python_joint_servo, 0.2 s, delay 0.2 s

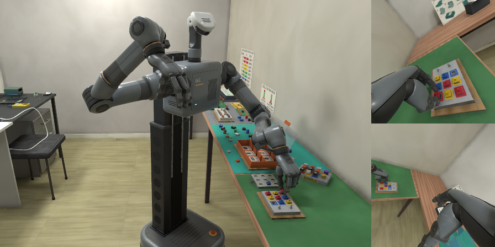R joints -30 76 76 127 98 -98 20, 353 -459 434, 0 0 -100, 100 0 0, 96, tips 17 -13 122, 29 106 123, 6 107 125, -18 107 121. L joints 42 20 -59 90 19 -64 48, 594 -72 43, 3 -3 -100, -91 41 -4, 2, tips 16 -33 123, 25 -60 125, 6 -43 69, -13 -41 60. Torso joints 681. Base. Camera 918 -1036 644, -62 71 -34, 74 67 2
right.servo_j([-0.526, 1.330, 1.327, 2.225, 1.708, -1.717, 0.351])
right.gripper.move(0.096)
right.move_thumb(0.017, -0.013, 0.122)
right.move_index(0.029, 0.106, 0.123)
right.move_middle(0.006, 0.107, 0.125)
right.move_ring(-0.018, 0.107, 0.121)
left.servo_j([0.740, 0.347, -1.028, 1.565, 0.334, -1.111, 0.835])
left.gripper.move(0.002)
left.move_thumb(0.016, -0.033, 0.123)
left.move_index(0.025, -0.060, 0.125)
left.move_middle(0.006, -0.043, 0.069)
left.move_ring(-0.013, -0.041, 0.060)
torso.move(0.681)
base.move(0.000, 0.000, 0.000)

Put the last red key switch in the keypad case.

left.servo_j([0.734, 0.342, -1.033, 1.554, 0.325, -1.099, 0.837])
left.gripper.move(0.000)
left.move_thumb(0.017, -0.038, 0.122)
left.move_index(0.025, -0.056, 0.123)
left.move_ring(-0.013, -0.042, 0.060)
